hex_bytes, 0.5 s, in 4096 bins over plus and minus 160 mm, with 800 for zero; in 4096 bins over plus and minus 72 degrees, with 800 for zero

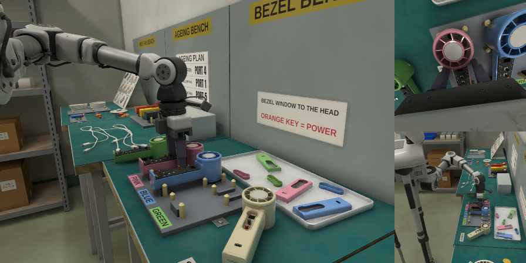R -62 245 648, 2 100 0, 45 -1 -89, 52. Base. Camera 290, -1 26 97, 100 4 0

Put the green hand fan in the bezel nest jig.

7DB7405B980C80A81F867800800800
